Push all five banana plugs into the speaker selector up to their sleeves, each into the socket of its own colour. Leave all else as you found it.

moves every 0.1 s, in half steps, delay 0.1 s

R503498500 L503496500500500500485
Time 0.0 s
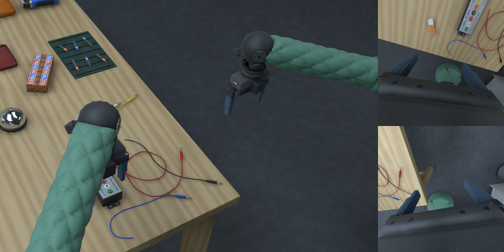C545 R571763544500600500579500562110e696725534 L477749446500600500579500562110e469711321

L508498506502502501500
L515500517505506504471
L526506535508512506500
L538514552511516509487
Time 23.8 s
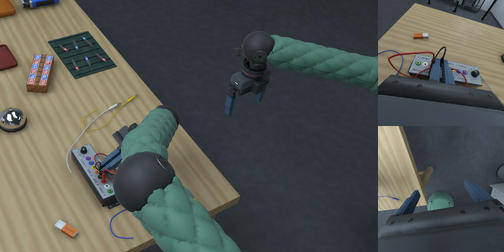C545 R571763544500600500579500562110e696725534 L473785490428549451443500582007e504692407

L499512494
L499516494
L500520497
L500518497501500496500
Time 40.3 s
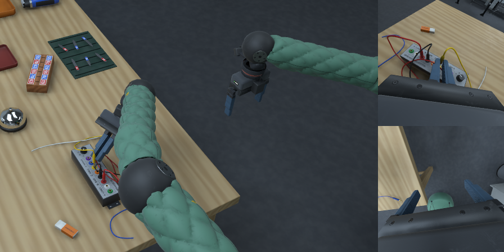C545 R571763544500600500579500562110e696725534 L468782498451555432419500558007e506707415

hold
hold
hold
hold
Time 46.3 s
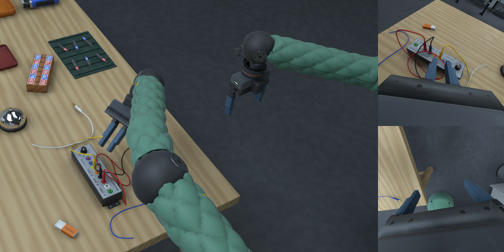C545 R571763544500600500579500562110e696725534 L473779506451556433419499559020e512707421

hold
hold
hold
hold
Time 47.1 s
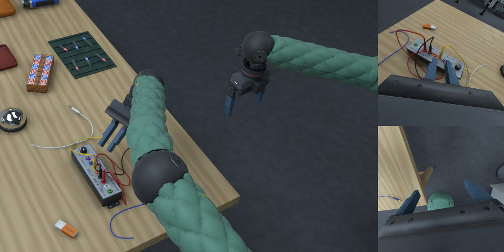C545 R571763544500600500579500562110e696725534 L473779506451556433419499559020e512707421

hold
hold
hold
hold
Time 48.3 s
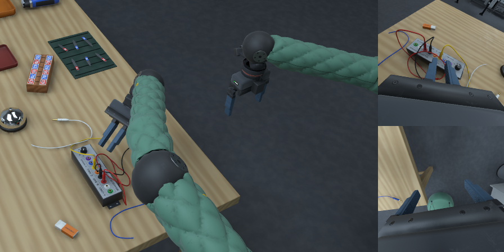C545 R571763544500600500579500562110e696725534 L473779506451556433419499559020e512707421

hold
hold
hold
hold
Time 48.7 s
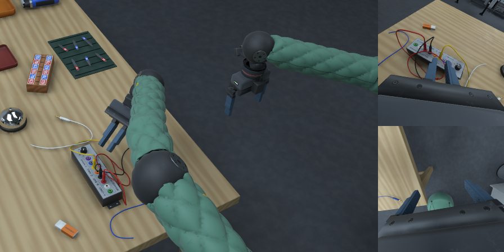C545 R571763544500600500579500562110e696725534 L473779506451556433419499559020e512707421

hold
hold
hold
hold
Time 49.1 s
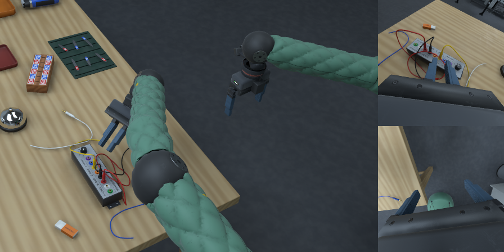C545 R571763544500600500579500562110e696725534 L473779506451556433419499559020e512707421

hold
hold
hold
hold
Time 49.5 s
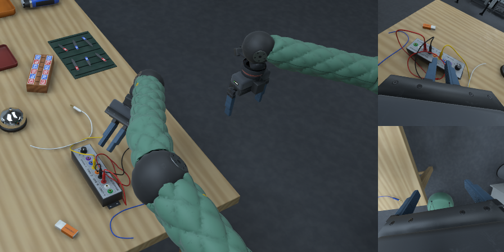C545 R571763544500600500579500562110e696725534 L473779506451556433419499559020e512707421

hold
hold
hold
hold
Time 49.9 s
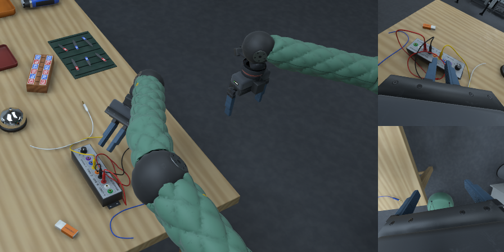C545 R571763544500600500579500562110e696725534 L473779506451556433419499559020e512707421

hold
hold
hold
hold
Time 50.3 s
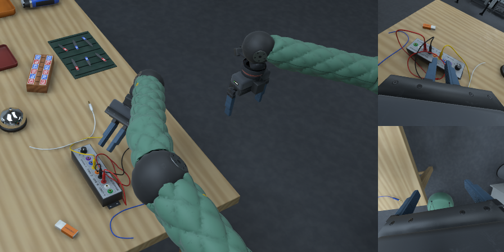C545 R571763544500600500579500562110e696725534 L473779506451556433419499559020e512707421

hold
hold
hold
hold
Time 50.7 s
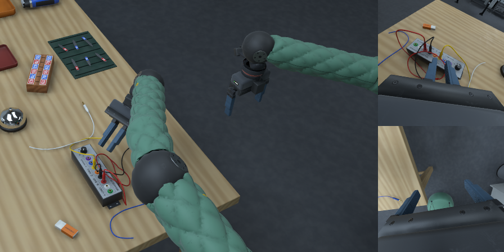C545 R571763544500600500579500562110e696725534 L473779506451556433419499559020e512707421

hold
hold
hold
hold
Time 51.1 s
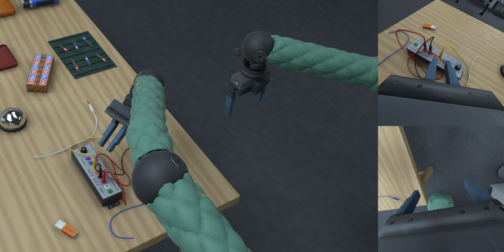C545 R571763544500600500579500562110e696725534 L473779506451556433419499559020e512707421

hold
hold
hold
hold
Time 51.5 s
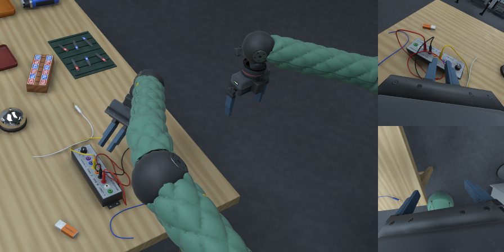C545 R571763544500600500579500562110e696725534 L473779506451556433419499559020e512707421

hold
hold
hold
hold
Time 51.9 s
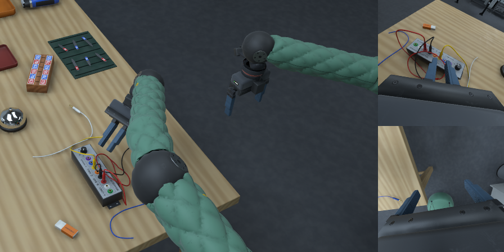C545 R571763544500600500579500562110e696725534 L473779506451556433419499559020e512707421

hold
hold
hold
hold
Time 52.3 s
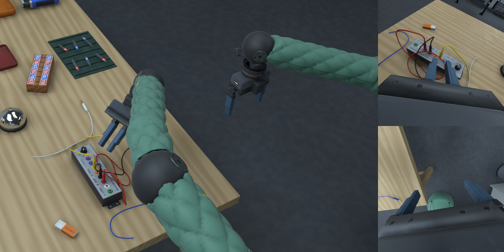C545 R571763544500600500579500562110e696725534 L473779506451556433419499559020e512707421

hold
hold
hold
hold
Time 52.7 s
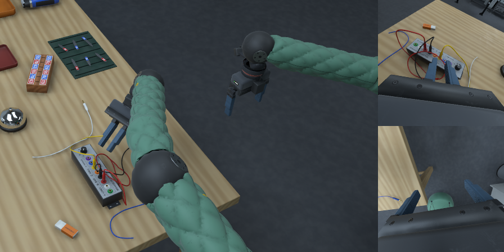C545 R571763544500600500579500562110e696725534 L473779506451556433419499559020e512707421

hold
hold
hold
hold
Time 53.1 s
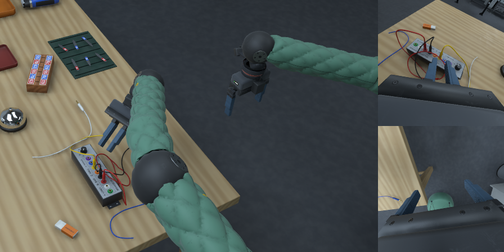C545 R571763544500600500579500562110e696725534 L473779506451556433419499559020e512707421

hold
hold
hold
hold
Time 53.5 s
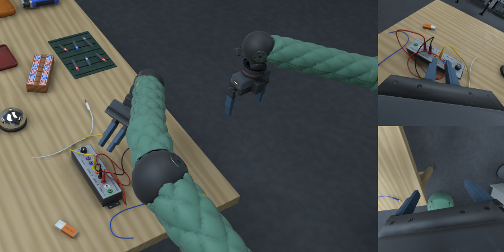C545 R571763544500600500579500562110e696725534 L473779506451556433419499559020e512707421

hold
hold
L504496495504502498500
L508494493509506495500
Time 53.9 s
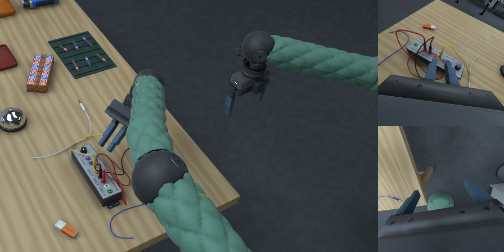C545 R571763544500600500579500562110e696725534 L473779506451556433419499559020e512707421

L512494491513512490500
L516494490517514485500
L524496489522518482500
L528496487524520479500
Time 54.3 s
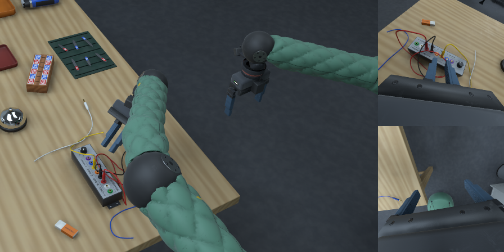C545 R571763544500600500579500562110e696725534 L476779505450564441423499564020e508702415

L535498484524520476500e464488452
L539500482521520476500
L544498483521522476500
L546500480520520475500
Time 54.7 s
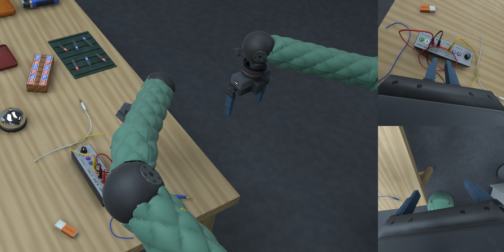C545 R571763544500600500579500562110e696726534 L483779502454580461434499575020e499696402

L547500479518520474500
L550502478518520474500
L553504478518520471500e465522454
L556504478516520470500
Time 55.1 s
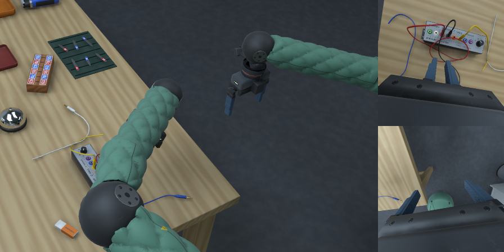C545 R571763544500600500579500562110e696726534 L493779498465591478446499584020e490696389

L556504478515522471500
L556506478513522470500
L553508478513520470500
L553508478512520469500e474544469
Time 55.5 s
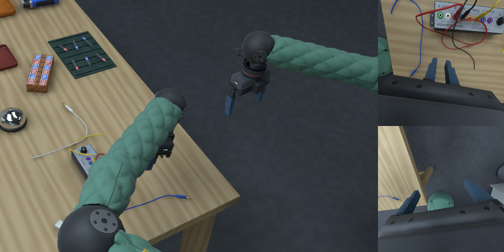C545 R571763544500600500579500562110e696726534 L505781494482598493460499591020e483700377

L553508478510520467500e477544474
L553508478510522467500
L546510480509522469500
L545512482508522468500
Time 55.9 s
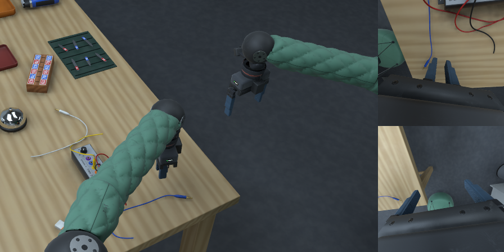C545 R571763544500600500579500562110e696726534 L515783490504600502474499596020e477707369

L544512483506520467500
L539512482503520467500
L534514486502520468500
L530514488502520468500
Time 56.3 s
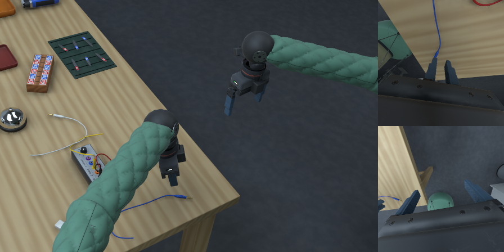C545 R571763544500600500579500562110e696726534 L524785487527596503489500599020e473718364

L526514490501518473500e495550506
L520514490501516476500e499542512
L514512496501510483500e500536513
L508510496500506490500
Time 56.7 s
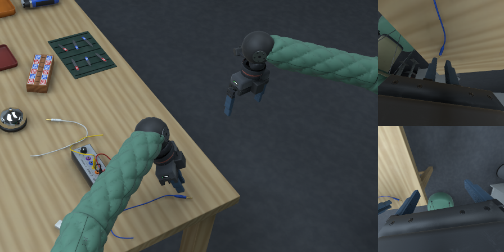C545 R571763544500600500579500562110e696726534 L530789485546589499502500600020e472726363

L505506497
hold
hold
hold
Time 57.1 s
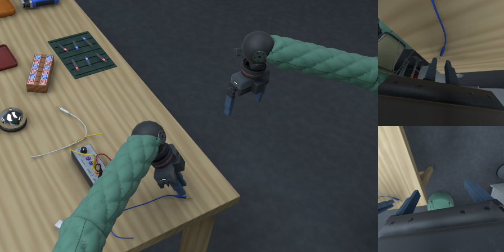C545 R571763544500600500579500562110e696726534 L531791484550587498505500600020e472729363

hold
hold
hold
hold
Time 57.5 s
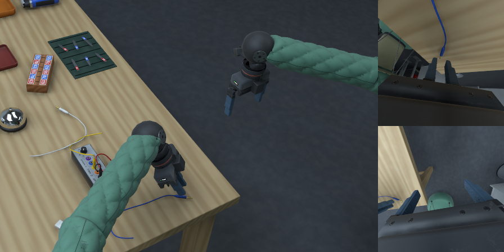C545 R571763544500600500579500562110e696726534 L531791484550587498505500600020e472729363

hold
hold
L502498501
hold
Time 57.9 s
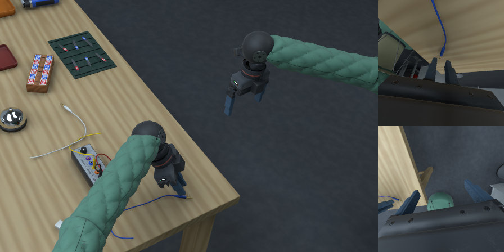C545 R571763544500600500579500562110e696726534 L531791484550587498504500600020e472729363

L501498498
hold
hold
hold
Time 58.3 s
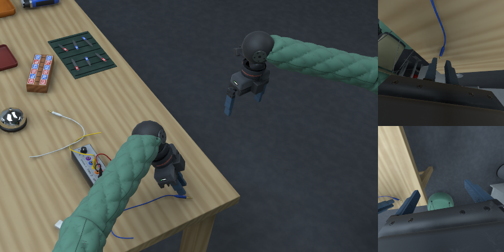C545 R571763544500600500579500562110e696726534 L531791485550587498504500600020e472729363

L501496498
hold
hold
hold
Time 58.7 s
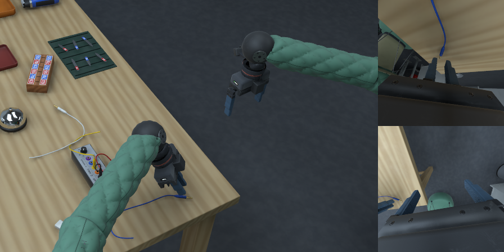C545 R571763544500600500579500562110e696726534 L531791485550587498504500600020e472729363

hold
hold
hold
hold
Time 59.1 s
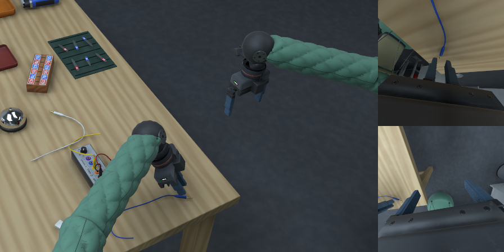C545 R571763544500600500579500562110e696726534 L531791485550587498504500600020e472729363

hold
hold
hold
hold
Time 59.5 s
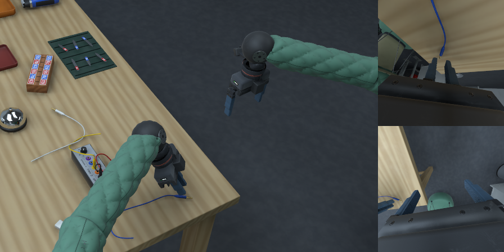C545 R571763544500600500579500562110e696726534 L531791485550587498504500600020e472729363

L501510496498502499500
L502524494
L501532496
L500528497
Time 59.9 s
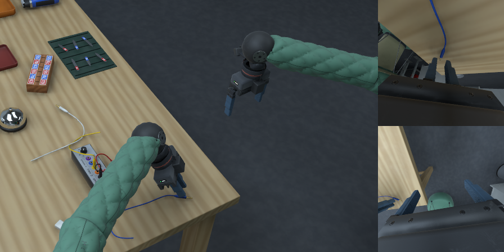C545 R571763544500600500579500562110e696726534 L531794484550587497505500600020e472731364

L500518497
L501508498
L501502498
hold
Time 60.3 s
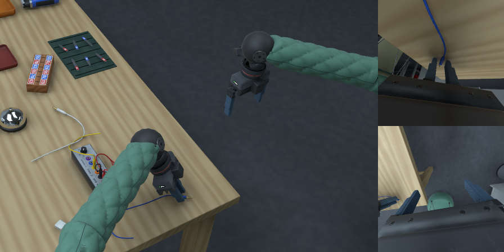C545 R571763544500600500579500562110e696726534 L531798484550586497505500600020e472733364

hold
L501496498500500500480
hold
hold
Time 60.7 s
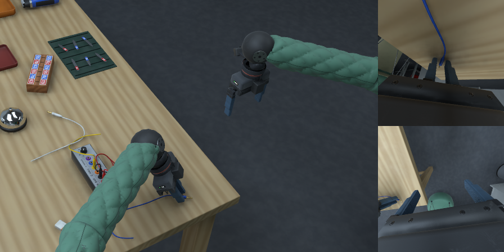C545 R571763544500600500579500562110e696726534 L531799484550586497505500600016e472734364

hold
hold
hold
hold
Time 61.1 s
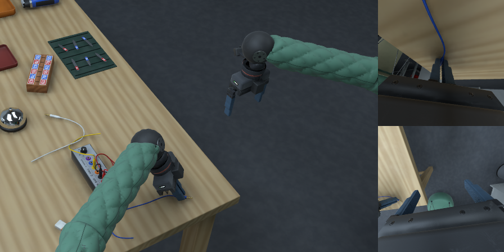C545 R571763544500600500579500562110e696726534 L531798484550586497505500600007e472734364

hold
hold
hold
hold
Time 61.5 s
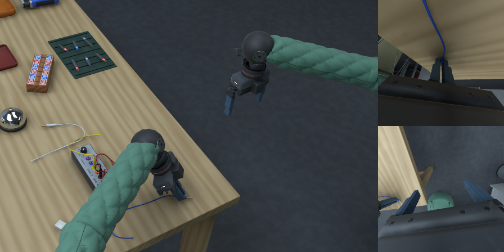C545 R571763544500600500579500562110e696726534 L531798484550586497505500600007e472734364

hold
L498480499500498503500
L496464502501496508500e504478508
L491452505502494517500e507460513
